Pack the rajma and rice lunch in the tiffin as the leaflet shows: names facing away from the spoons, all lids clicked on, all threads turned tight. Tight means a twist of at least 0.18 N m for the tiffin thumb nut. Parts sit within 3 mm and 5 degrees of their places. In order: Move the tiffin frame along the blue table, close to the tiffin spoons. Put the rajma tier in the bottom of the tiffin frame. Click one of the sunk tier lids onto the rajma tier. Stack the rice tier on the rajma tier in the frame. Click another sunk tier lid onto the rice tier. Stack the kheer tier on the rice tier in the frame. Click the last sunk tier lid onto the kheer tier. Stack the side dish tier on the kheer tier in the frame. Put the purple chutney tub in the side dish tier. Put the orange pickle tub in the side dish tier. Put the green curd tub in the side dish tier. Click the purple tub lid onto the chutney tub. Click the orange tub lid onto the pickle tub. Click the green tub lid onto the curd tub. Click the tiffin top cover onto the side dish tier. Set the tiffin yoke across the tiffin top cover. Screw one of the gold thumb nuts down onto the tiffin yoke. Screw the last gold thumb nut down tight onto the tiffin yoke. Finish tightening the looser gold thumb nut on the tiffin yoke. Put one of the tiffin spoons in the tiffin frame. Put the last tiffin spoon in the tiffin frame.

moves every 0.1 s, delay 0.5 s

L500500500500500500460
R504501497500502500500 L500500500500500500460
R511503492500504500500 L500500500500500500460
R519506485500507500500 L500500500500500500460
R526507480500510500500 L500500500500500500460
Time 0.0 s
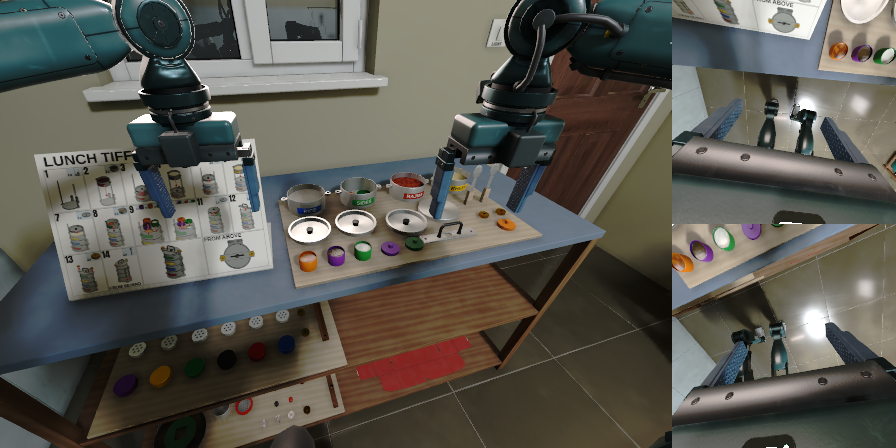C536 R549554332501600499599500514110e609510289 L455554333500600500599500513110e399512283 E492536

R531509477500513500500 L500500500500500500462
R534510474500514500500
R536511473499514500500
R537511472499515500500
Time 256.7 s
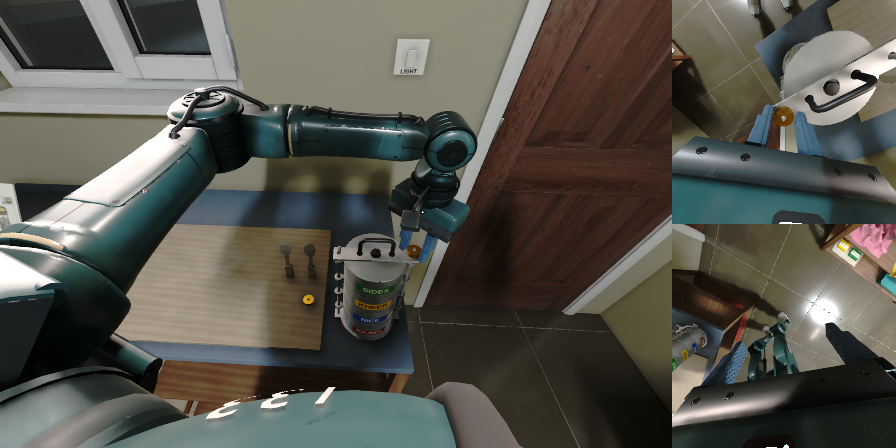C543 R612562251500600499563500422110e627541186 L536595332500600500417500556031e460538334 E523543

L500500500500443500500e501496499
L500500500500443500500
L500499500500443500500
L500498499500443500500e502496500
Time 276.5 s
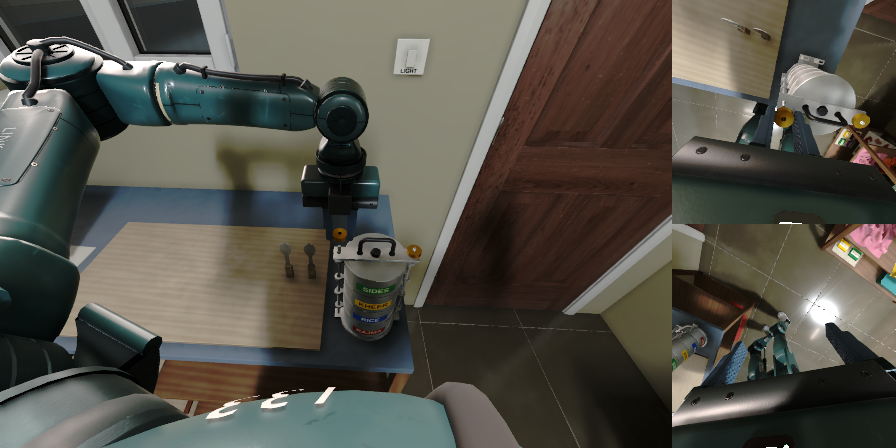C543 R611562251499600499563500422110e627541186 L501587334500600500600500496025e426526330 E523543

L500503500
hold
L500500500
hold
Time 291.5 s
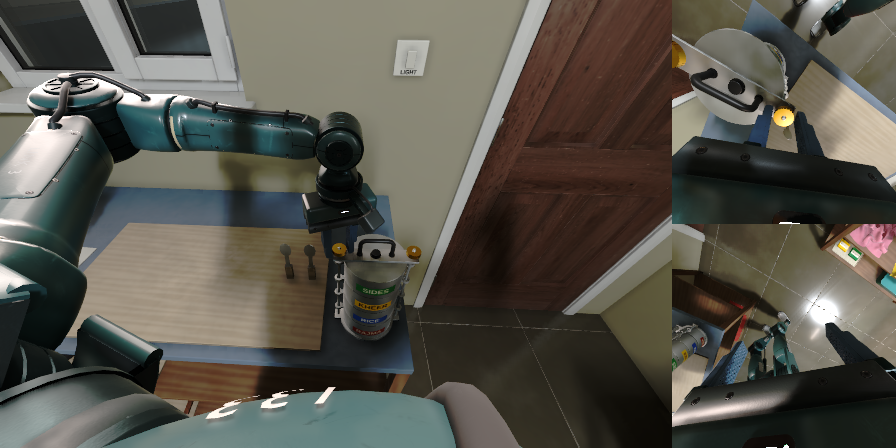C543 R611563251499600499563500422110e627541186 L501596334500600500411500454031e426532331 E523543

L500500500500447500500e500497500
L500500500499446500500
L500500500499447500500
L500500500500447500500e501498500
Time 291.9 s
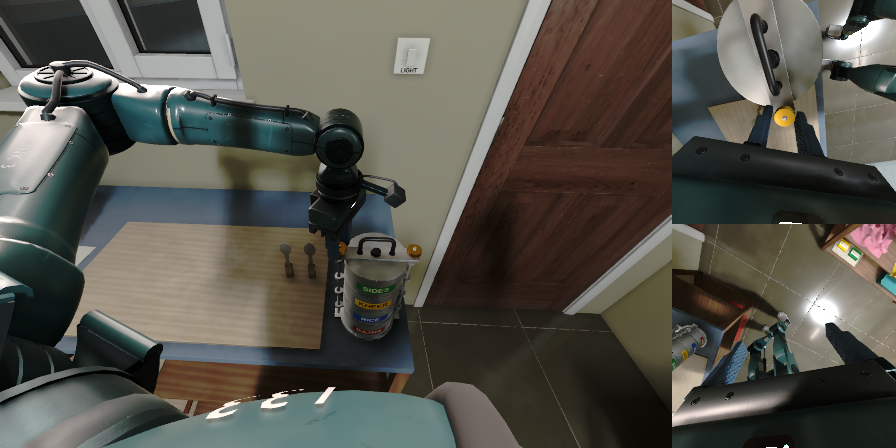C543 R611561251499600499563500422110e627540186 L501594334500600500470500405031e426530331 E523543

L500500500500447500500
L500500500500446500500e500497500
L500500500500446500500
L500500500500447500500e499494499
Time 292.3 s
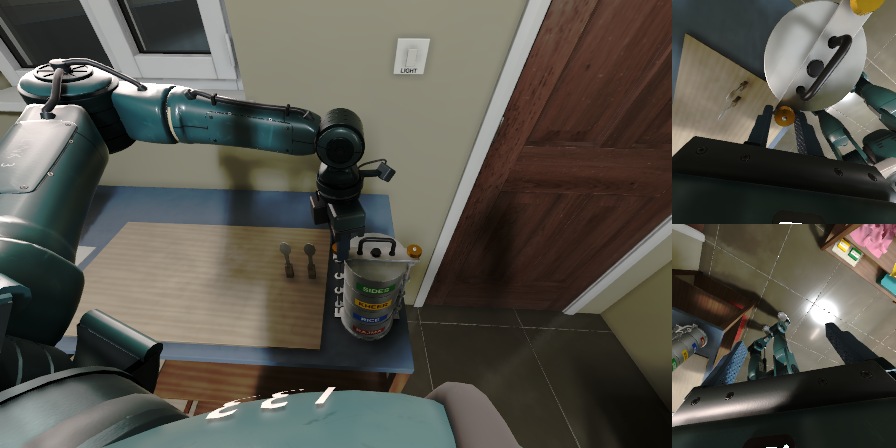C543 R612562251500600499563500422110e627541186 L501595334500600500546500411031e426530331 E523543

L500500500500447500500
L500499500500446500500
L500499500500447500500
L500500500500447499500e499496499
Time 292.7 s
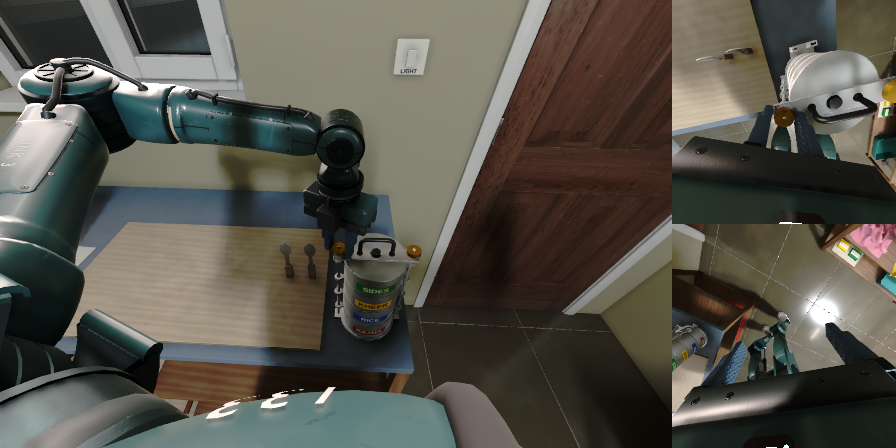C543 R612562251499600499563500422110e627541186 L501595334500600500595500469031e426529331 E523543

L500500500500447499500
L500500500500446500500
L500500500500458500500
L500500500500479500500
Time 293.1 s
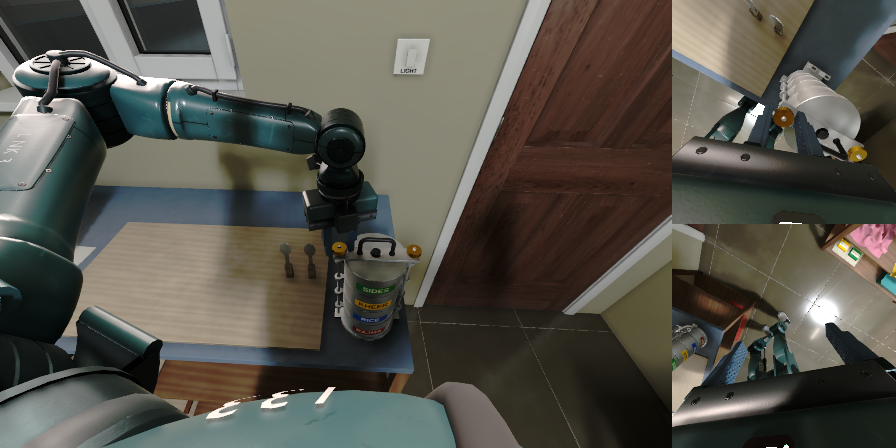C543 R611562251499600499563500422110e627541186 L501594334500600500590500545031e427528331 E523543

hold
hold
L500500500500500500469
hold
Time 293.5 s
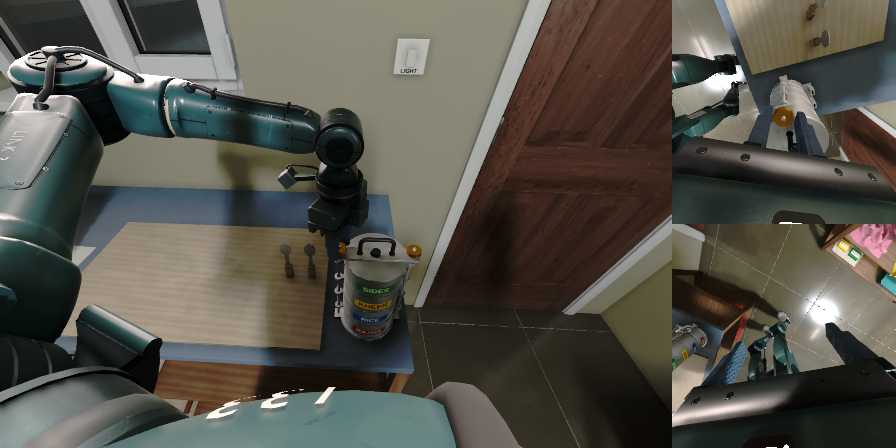C543 R612562251499600499563500422110e627541186 L501595334500600500541500591031e427527330 E523543

hold
hold
L500500501500512500500
L500500501500533500500e500499500
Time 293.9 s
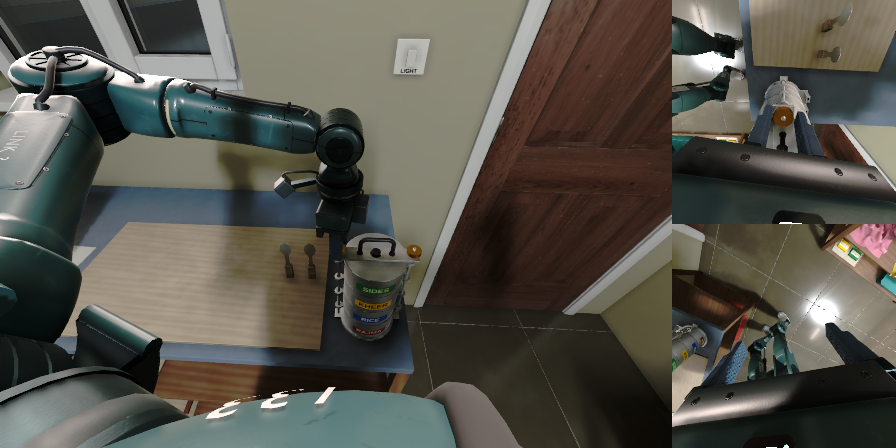C543 R612562251499600499563500422110e627541186 L501595334500600500524500597031e427527330 E523543

L500500501500548500500
L500500500500553500500
L500500500500553500500
L500500500500553500500e500501500
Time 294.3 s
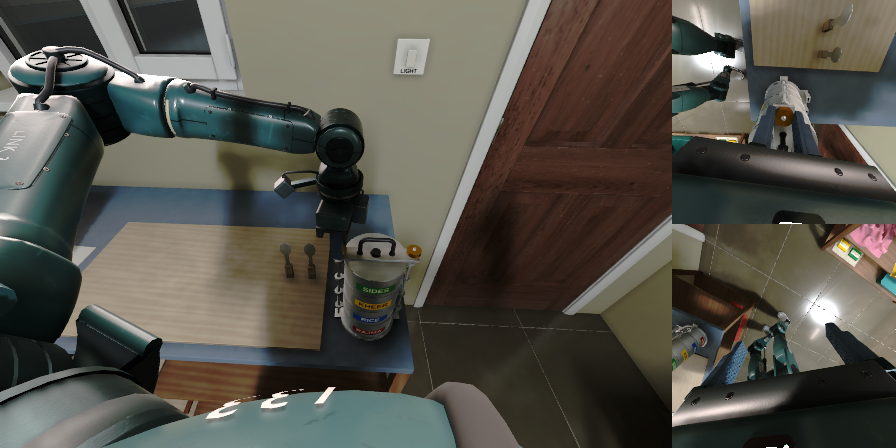C543 R612562251499600499563500422110e627541186 L501595334500600500525500597024e427527331 E523543

L500500500500553500500
L500500500501554500500
L500500500501554500500e498501500
L500500500500553500500
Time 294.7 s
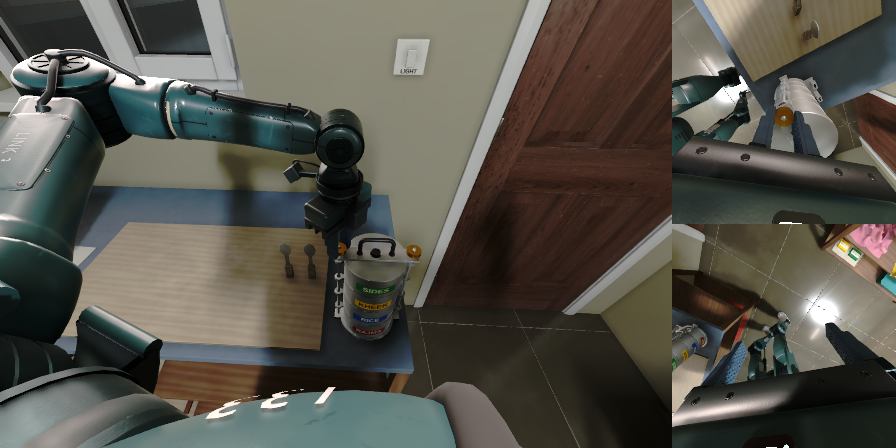C543 R612562251499600499563500422110e627541186 L501595334500600500580500559024e426528331 E523543

L499500500500554500500
L499500500500554500500e499502500
L499501500500553500500
L499501500500553500500
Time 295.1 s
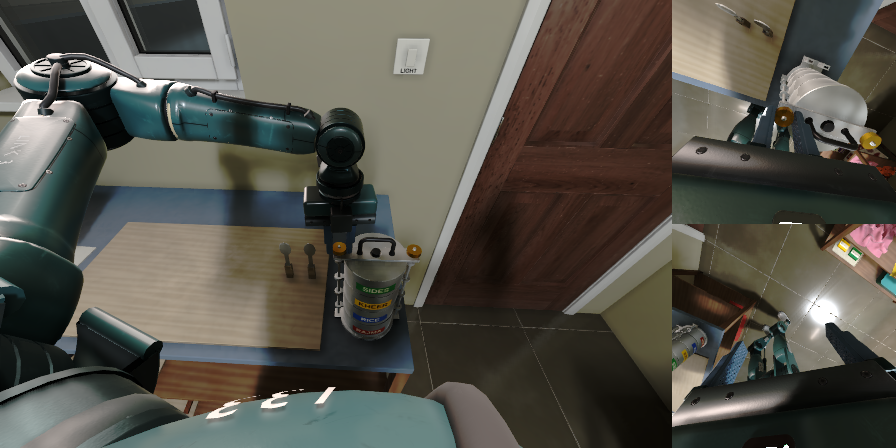C543 R611562251499600499563500422110e627541186 L501594334500600500599500486024e426529331 E523543

L499501500500554501500e499500500
L499501501500554501500
L500501501500553500500
L500501501500553500500
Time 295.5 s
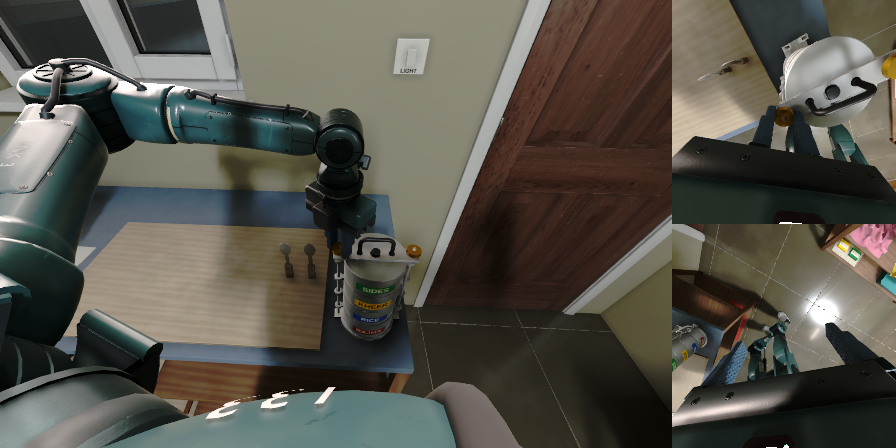C543 R611562251499600499563500422110e627541186 L501595334501600500560500420024e426530331 E523543

L500501501500554500500e499500500
L500501501500554500500
L500501501501553500500
L500501501501553500500
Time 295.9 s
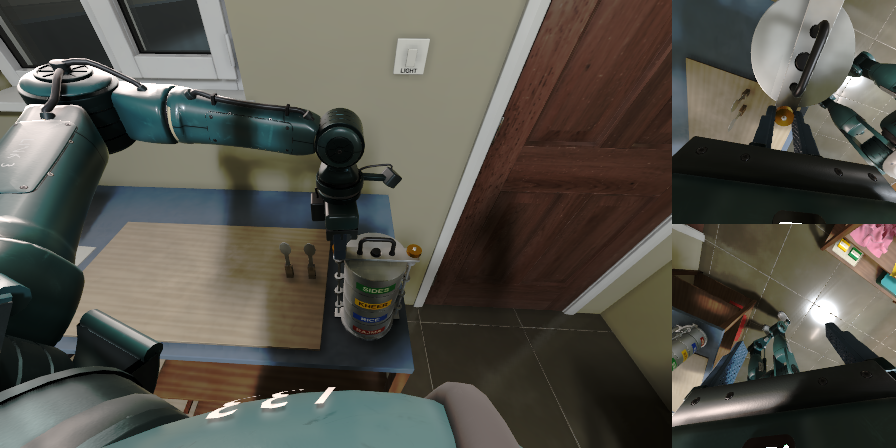C543 R611562251499600499563500422110e627540186 L501594334500600500486500401023e426530331 E523543

L500501501500554500500e498500500
L499501501500554500500
L499501501501553500500
L499501501501553500500
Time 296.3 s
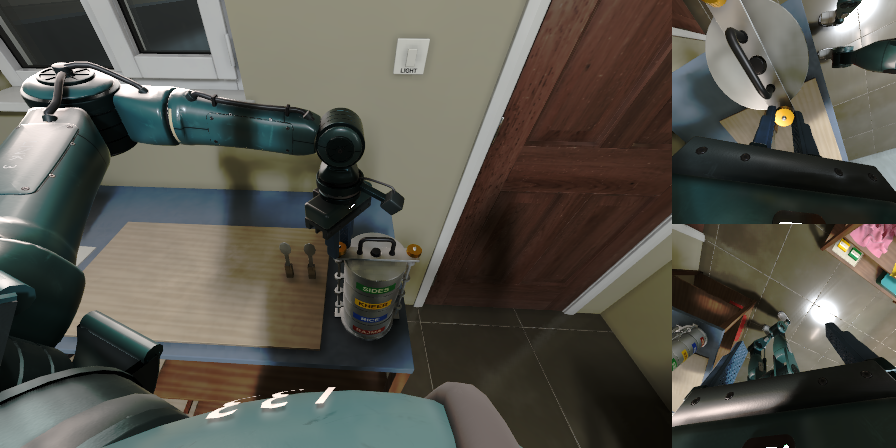C543 R611562251499600499563500422110e627540186 L501594334500600500421500439023e426531331 E523543

L499501501500554500500e500500500
L499501501500553500500
L499501501500553500500
L499501501500554500500
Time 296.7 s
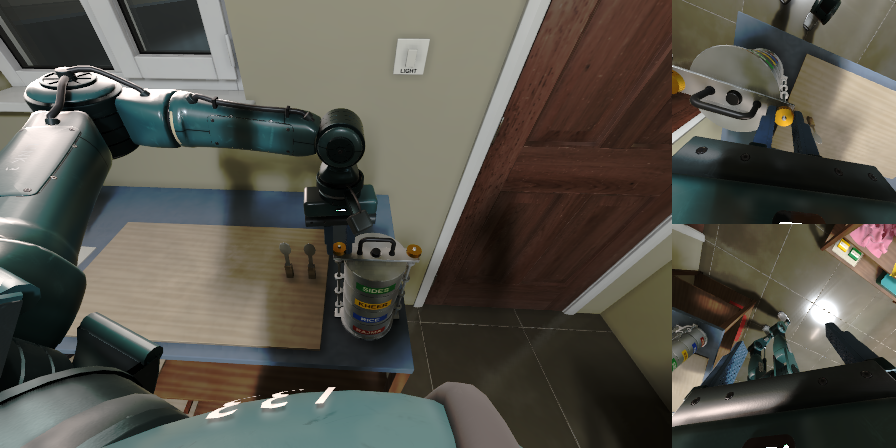C543 R612562251499600499563500422110e627541186 L501595334500600500401500513023e426532331 E523543

L499501501500542500500e500501500
L499501501500521500500
hold
hold
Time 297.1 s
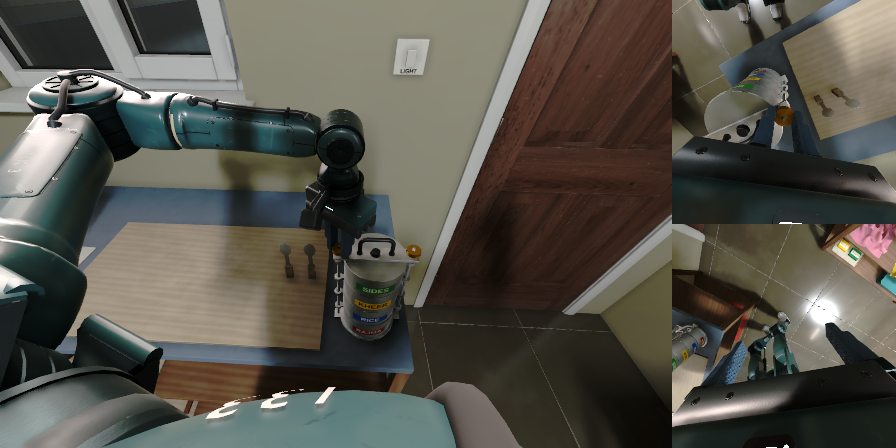C543 R611562251499600499563500422110e627541186 L501595334500600500438500579023e426533331 E523543

L499501501500499500510
L499501501500499500508
hold
hold
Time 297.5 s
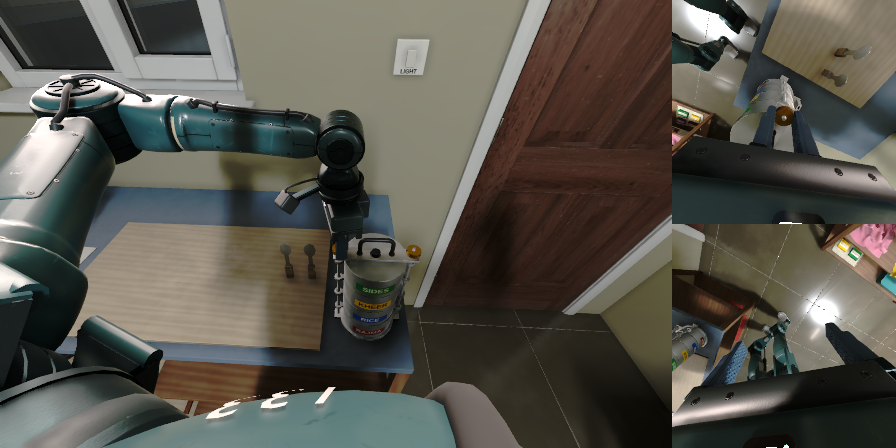C543 R611562251499600499563500422110e627541186 L501595334500600500482500598023e426534331 E523543

L501499499500496500500
L501499499500478500500
L500500500500459500500e501498500
L500500500500449500500
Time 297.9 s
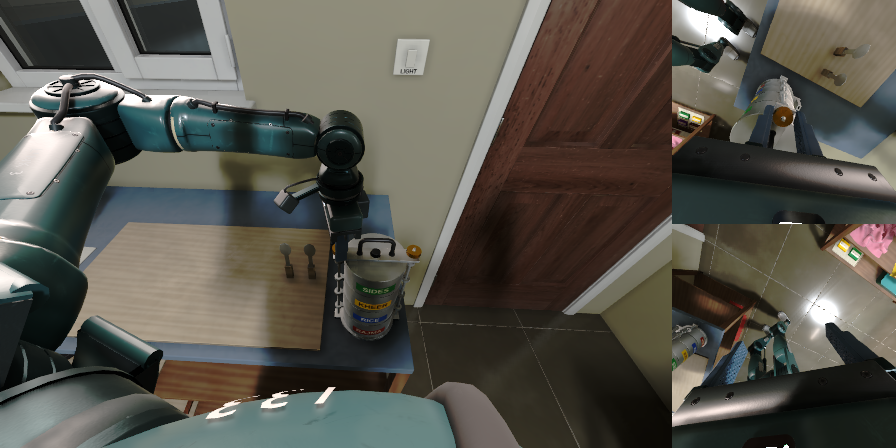C543 R612562251499600499563500422110e627541186 L501595334500600500482500598031e426534331 E523543

L500500500500447500500
L500500500500447500500e501498500
L500500500500447500500
L500500500500446500500e499495499
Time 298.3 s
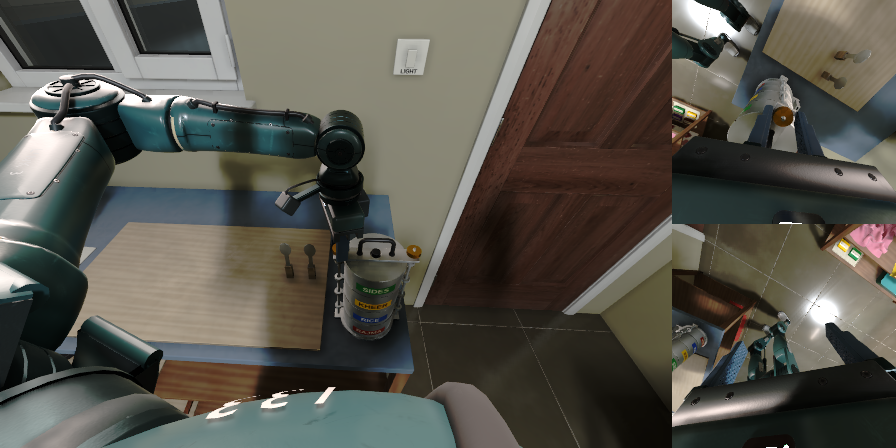C543 R612562251499600499563500422110e627541186 L501595334500600500461500592031e426533331 E523543

L500501500500446500500
L500500500500447500500
L500499500500447500500
L500500500500446500500e499496500
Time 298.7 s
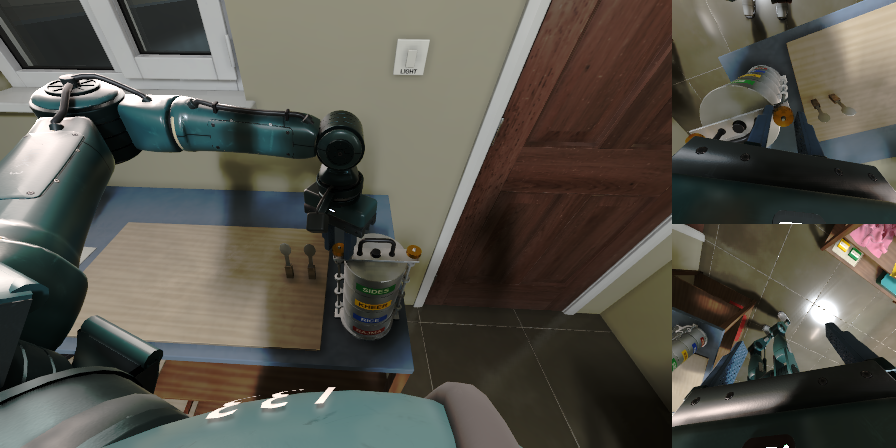C543 R612562251499600499563500422110e627541186 L501595334500600500412500548031e426533331 E523543

L500500500500446500500
L500500500500447500500
L500501500500447500500
L500500500500447500500e501498500
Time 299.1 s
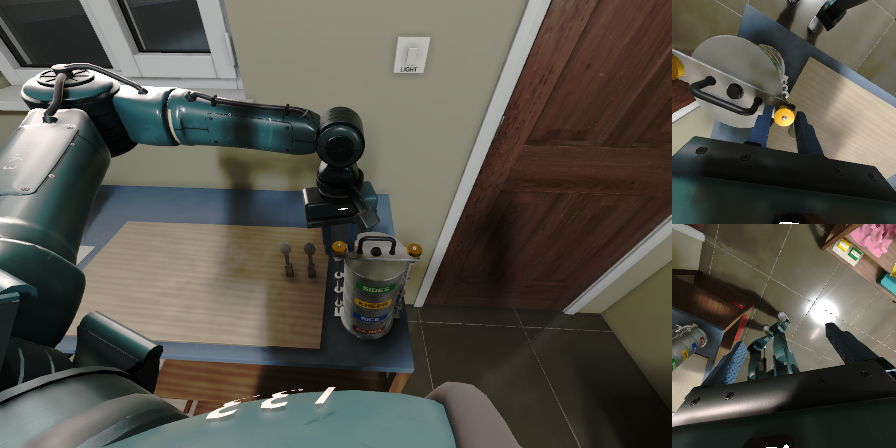C543 R611561251499600499563500422110e627540186 L501594334500600500407500463031e426531331 E523543

L500500500499447500500
L500500500500446500500e501496500
L500500500500446500500
L500500500500447500500
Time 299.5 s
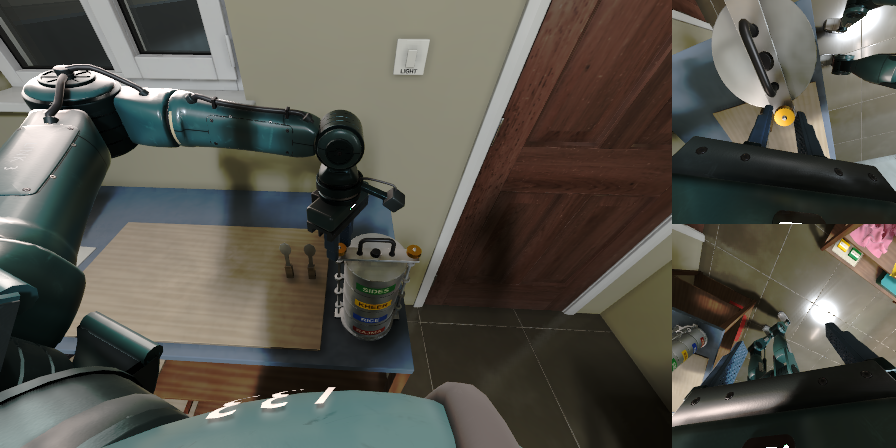C543 R612562251500600499563500422110e627541186 L501595334500600500460500408031e426531331 E523543

L500500500500447500500e499496499
L500500500500447500500
L500499500500447500500
L500499500500446499500
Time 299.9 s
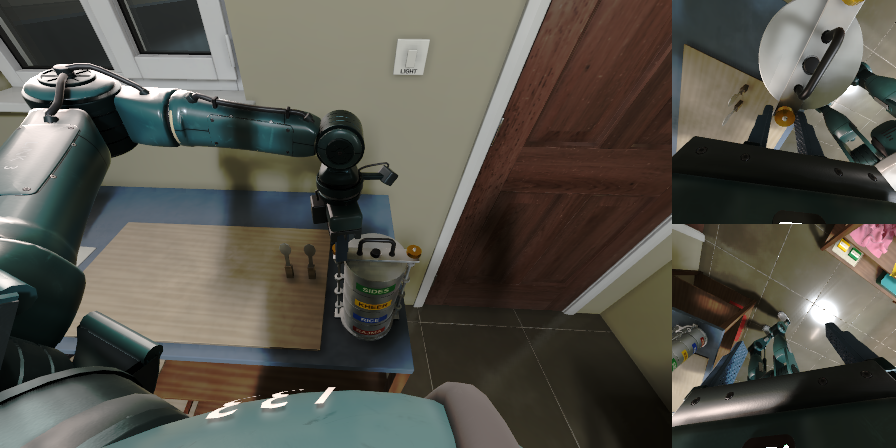C543 R612562251500600499563500422110e627541186 L501596334500600500537500407031e426530331 E523543

L500500500500446499500e501497500
L500501500500447500500
L500500500500447500500
L500501500499446500500e499496499
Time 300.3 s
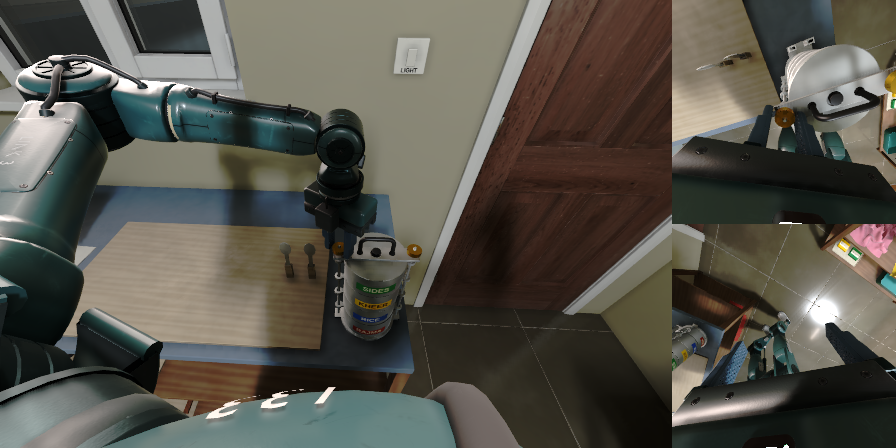C543 R611561251499600499563500422110e627540186 L501595334500600500591500459031e427529331 E523543

L500500500500446500500
L500499500500447500500
L500500499500451500500
L500500500500468500500
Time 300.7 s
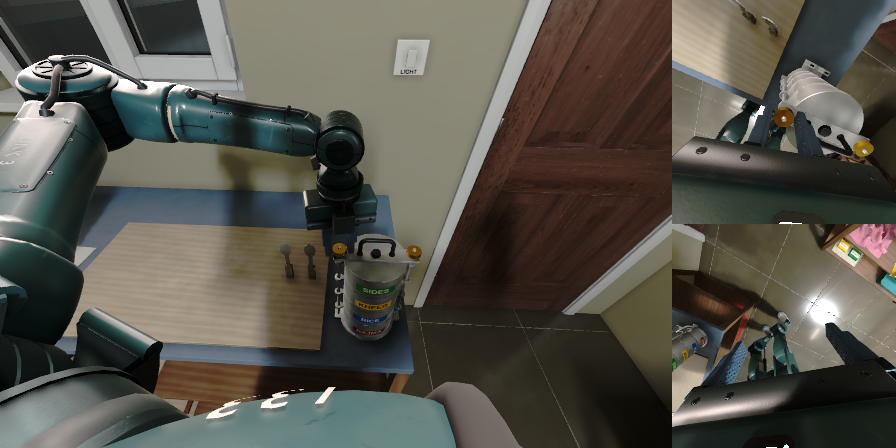C543 R612563251500600499563500422110e627541186 L501596334500600500593500536031e427529331 E523543

hold
L500500500500498500500
L500500500500500500469
hold
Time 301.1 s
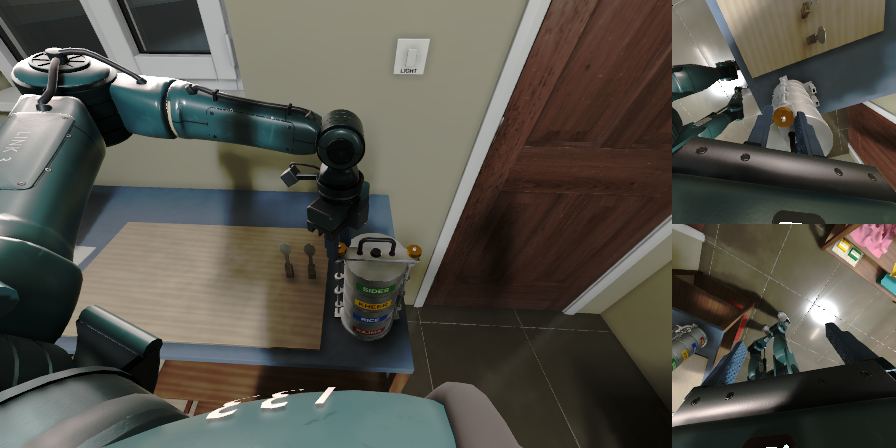C543 R611562251499600499563500422110e627541186 L501595334500600500542500591031e427527331 E523543

hold
hold
L500500501500504500500
L500500501500522500500e501499500
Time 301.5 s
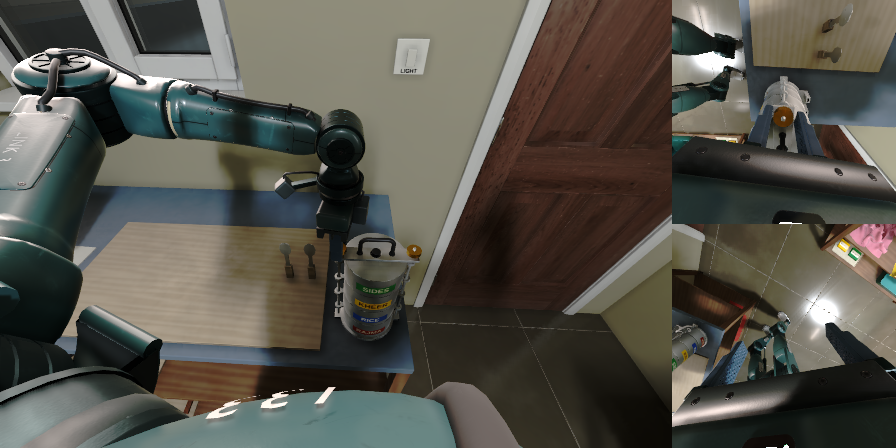C543 R612562251499600499563500422110e627541186 L501595334500600500523500597030e427527331 E523543

L500500501500541500500
L500500501500551500500
L500500501500553500500e499501500
L500500500500554500500
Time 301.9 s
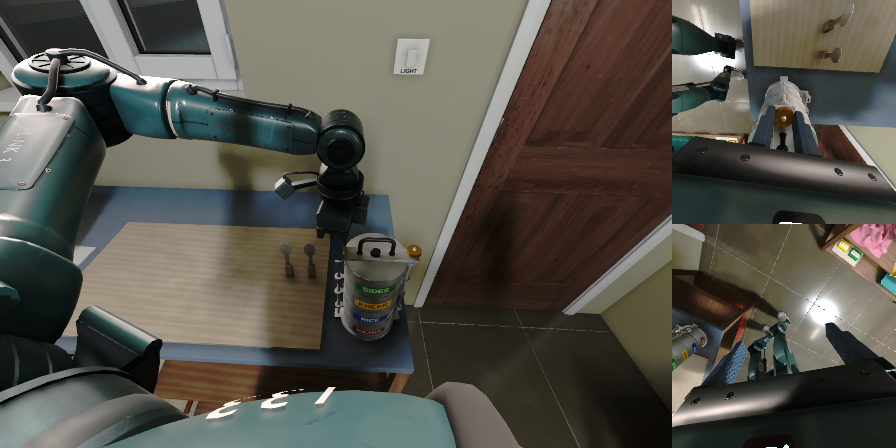C543 R612562251499600499563500422110e627541186 L501595334500600500524500597025e427527331 E523543

L500500500500553500500
L500500500500554500500e498501500
L500500500500554500500
L500500500500553500500
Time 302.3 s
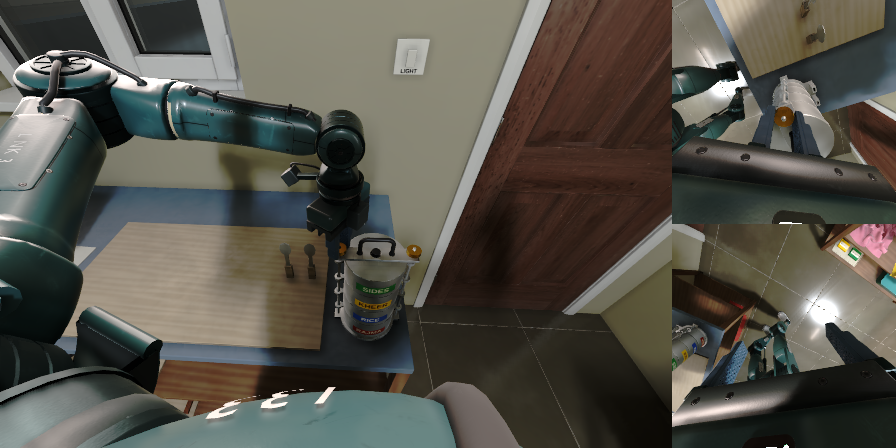C543 R612562251499600499563500422110e627541186 L501595334500600500574500568025e427528331 E523543

L500500500500553500500
L499500500500554500500e499502500
L499500500500554500500
L499500500500553500500e500501500
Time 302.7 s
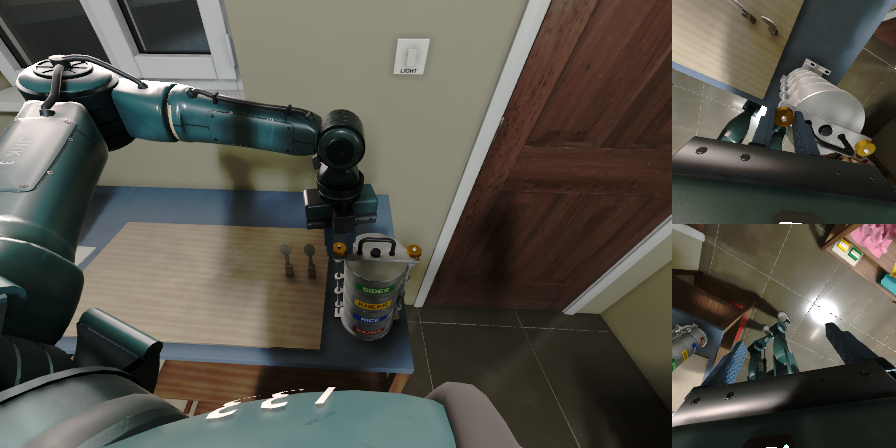C543 R611562251499600499563500422110e627541186 L501595334500600500600500496025e427529331 E523543

L499500501500553500500
L499500501500553500500
L499500501500554500500e500501500
L499501501500554500500
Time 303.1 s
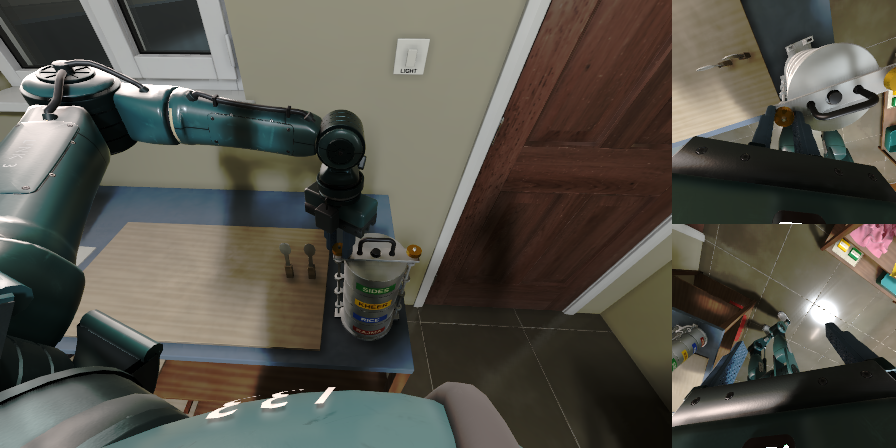C543 R612562251499600499563500422110e627541186 L501595334500600500568500427025e426530331 E523543

L499501501500553500500
L499501501500553500500e501501500
L499501501500553500500
L499501501500553500500
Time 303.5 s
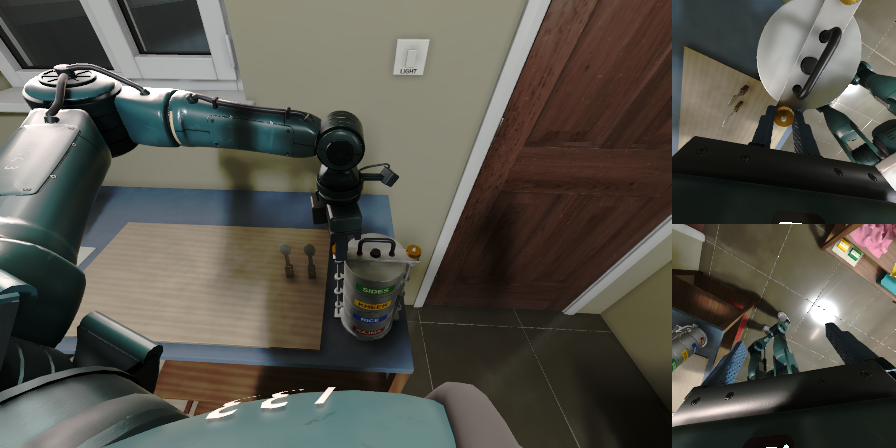C543 R611562251499600499563500422110e627541186 L501595334500600500497500400025e426531331 E523543

L499501501500554500500e500501500
L499501501500554500500
L499501501501553500500
L499501501501553500500
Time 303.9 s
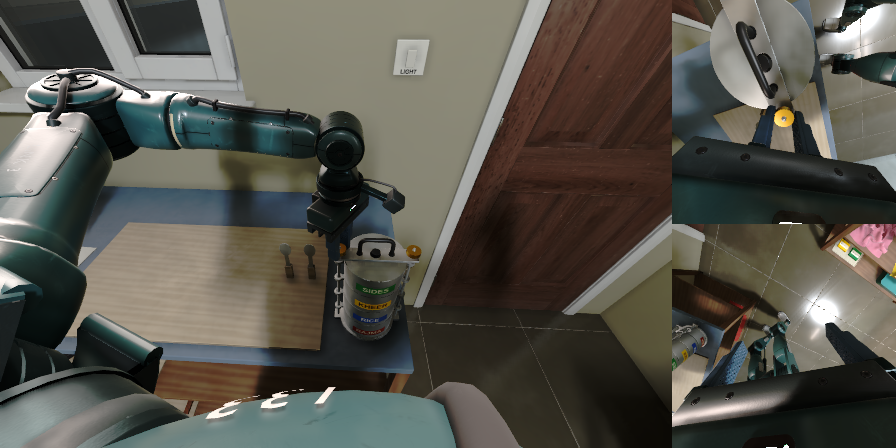C543 R611562251499600499563500422110e627541186 L501595334500600500427500431025e426532331 E523543

L499501501500553500500e501501500
L500501501500553500500
L500501501500553500500
L500501501500554500500e499500500
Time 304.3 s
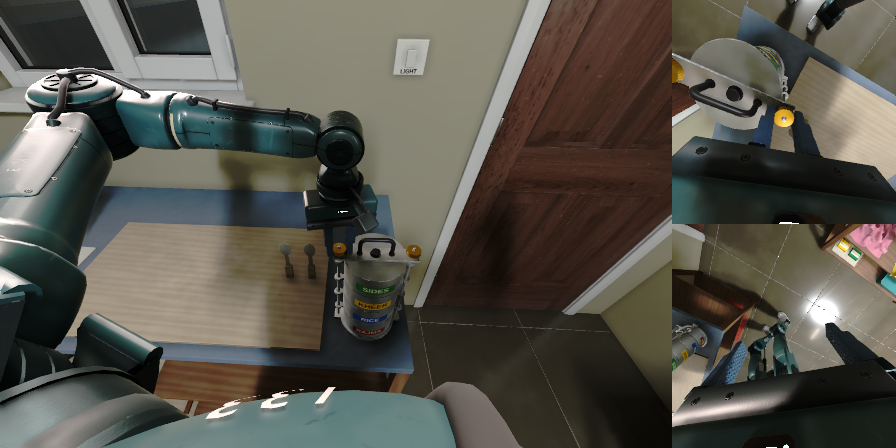C543 R611562251499600499563500422110e627541186 L501595334500600500400500503025e426533331 E523543

L500501501500550500500
L500501501500532500500
hold
hold
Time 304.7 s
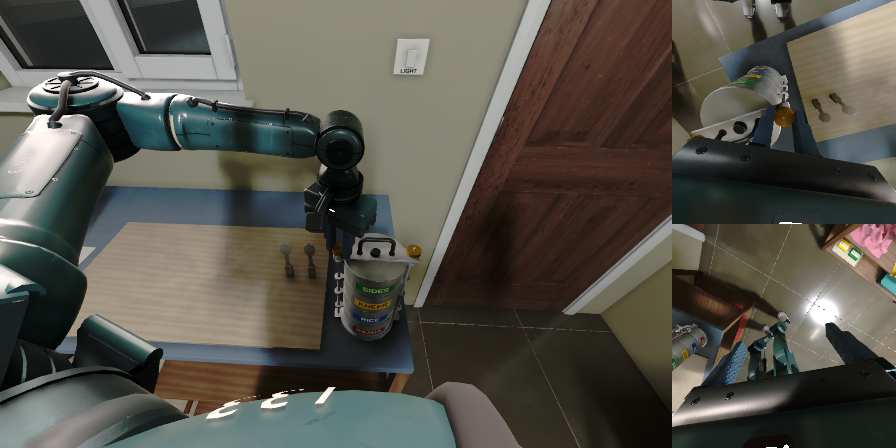C543 R611562251499600499563500422110e627541186 L501595334500600500430500572025e426533331 E523543

L500501501500500500500
hold
L500501501500500500510
L500501501500500500506
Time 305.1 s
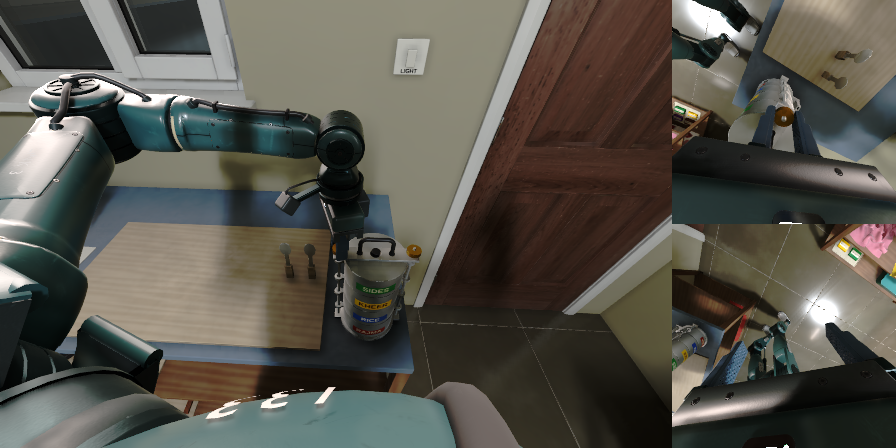C543 R612562251499600499563500422110e627541186 L501595334500600500481500598025e426534331 E523543

hold
hold
L500499499500496500500
L500500500500478500500
L500500500500458500500e501498500
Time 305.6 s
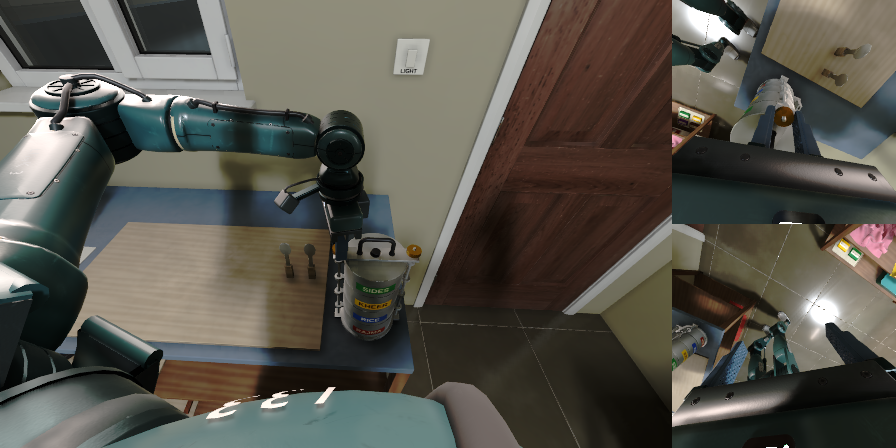C543 R612562251499600499563500422110e627541186 L501595334500600500482500598034e426534331 E523543

L500500500500448500500
L500499500500447500500
L500500500500447500500e501498500
L500500500500447500500
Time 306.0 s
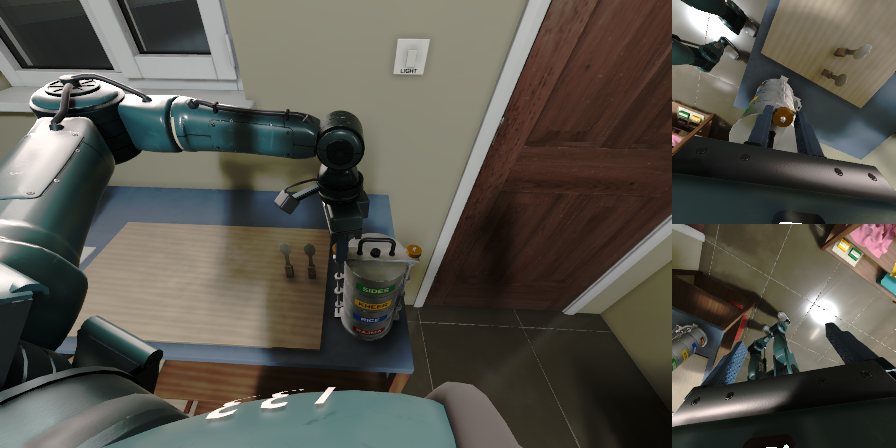C543 R612562251499600499563500422110e627541186 L501595334500600500476500597031e426534331 E523543

L500500500500447500500e501497500
L500500500500447500500
L500500500500447500500e502497500
L500500499500446500500
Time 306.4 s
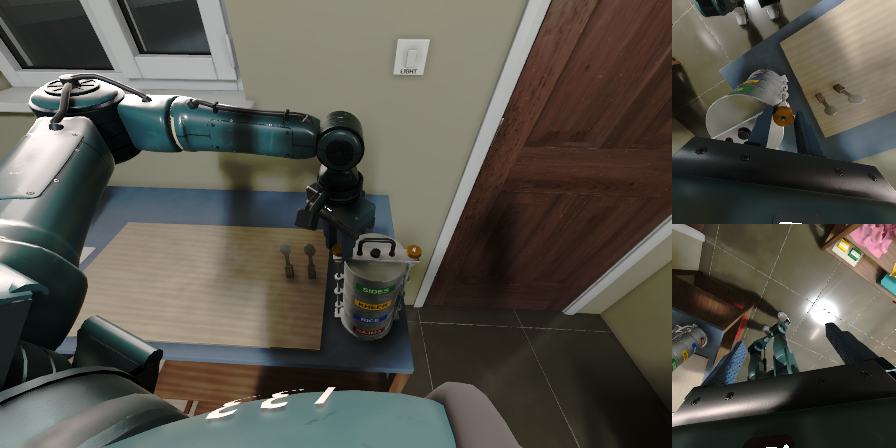C543 R612562251499600499563500422110e627541186 L501595334500600500417500556031e426533331 E523543

L500500500500446500500
L500500500500447500500e501498500
L500500500500447500500
L500499500500447500500e500495499
